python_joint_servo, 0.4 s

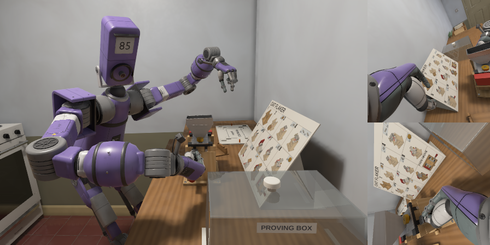R joints 106 49 -81 85 142 -56 52, 532 -53 134, -47 88 0, 62 34 -70, 0, tips 15 42 122, 24 47 124, 5 48 124, -10 42 60. L joints 148 80 -80 103 102 -76 2, 489 336 318, 18 -8 -98, -89 41 -20, 20, tips 15 -22 124, 16 -71 126, 6 -43 74, -10 -40 66. Torso joints 372. Base. Camera 912 -656 437, -55 79 -25, 83 56 -6
right.servo_j([1.846, 0.848, -1.421, 1.480, 2.486, -0.985, 0.903])
right.gripper.move(0.000)
right.move_thumb(0.015, 0.042, 0.122)
right.move_index(0.024, 0.047, 0.124)
right.move_middle(0.005, 0.048, 0.124)
right.move_ring(-0.010, 0.042, 0.060)
left.servo_j([2.585, 1.396, -1.393, 1.793, 1.788, -1.334, 0.042])
left.gripper.move(0.020)
left.move_thumb(0.015, -0.022, 0.124)
left.move_index(0.016, -0.071, 0.126)
left.move_middle(0.006, -0.043, 0.074)
left.move_ring(-0.010, -0.040, 0.066)
torso.move(0.372)
base.move(0.000, 0.000, 0.000)

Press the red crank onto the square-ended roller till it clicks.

right.servo_j([1.856, 0.838, -1.440, 1.534, 2.478, -0.948, 0.928])
right.move_thumb(0.015, 0.042, 0.121)
right.move_index(0.025, 0.051, 0.126)
right.move_middle(0.004, 0.051, 0.126)
left.servo_j([2.583, 1.408, -1.393, 1.795, 1.793, -1.332, 0.033])
left.move_thumb(0.014, -0.022, 0.124)
left.move_index(0.015, -0.071, 0.126)
base.move(0.000, 0.000, 0.001)
